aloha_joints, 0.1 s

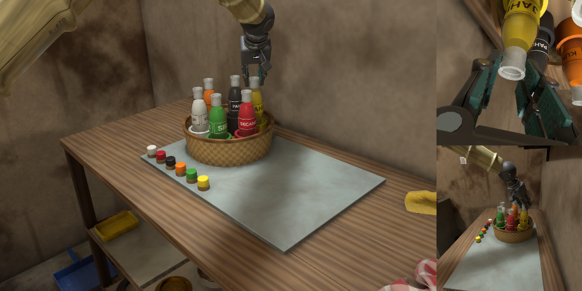R joints 127 1 17 70 14 -31 -50, 1017 -4 233, 41 41 -82, -71 71 0, 30. Torso joints 588. Camera 141 -732 581, 62 64 -45, 69 -72 -6
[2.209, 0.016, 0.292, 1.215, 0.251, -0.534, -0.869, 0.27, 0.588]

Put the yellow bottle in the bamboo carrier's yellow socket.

[2.199, 0.019, 0.294, 1.219, 0.249, -0.522, -0.873, 0.00, 0.589]
